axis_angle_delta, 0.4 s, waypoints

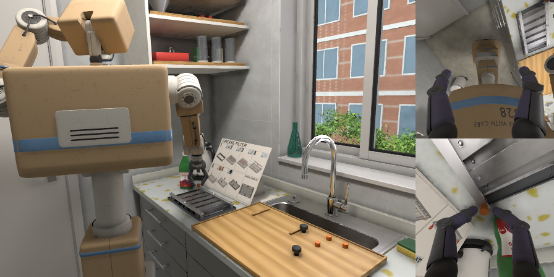R 517 -383 49, 19 -3 -98, 14 99 -1, 27, tips 0 -22 146, 0 22 147. L 284 14 504, 0 0 -100, 0 -100 0, 126, tips 0 75 146, 0 -74 147. Base. Camera -926 -156 552, 97 -19 -17, -20 -98 -4

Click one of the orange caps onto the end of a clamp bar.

right position: 0.1 -0.1 -0.2; rotation: -0.40 -0.92 -0.02 0.1; gripper: 2.0; thumb: 0.0 0.5 0.0; index: 0.0 -0.6 0.0
left position: 0.0 0.0 0.0
